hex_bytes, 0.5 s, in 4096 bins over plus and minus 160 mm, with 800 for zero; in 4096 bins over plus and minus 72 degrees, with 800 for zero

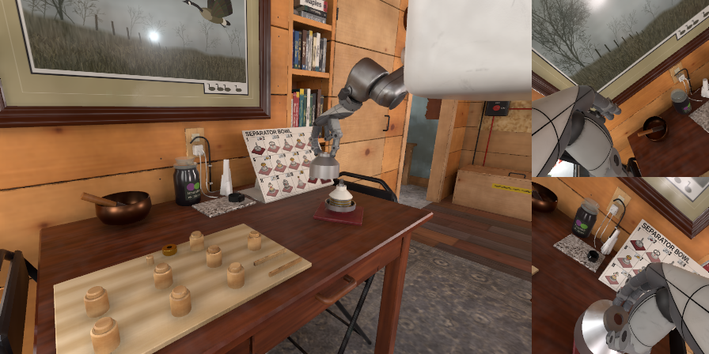R 180 128 790, 0 100 -1, -62 0 79, 36, tips 14 24 134, 26 76 135, 7 77 135, -11 47 60. L -288 -252 565, 0 100 0, 62 0 -79, 104, tips 9 10 133, 25 -112 135, 7 -113 135, -11 -113 131. Camera 351, 0 25 97, 100 0 0

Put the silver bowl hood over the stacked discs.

4667AA8C58017FE84BCBF8008008008008008008008008008008008008098027FE800800800000800800800800800800800800800800800800
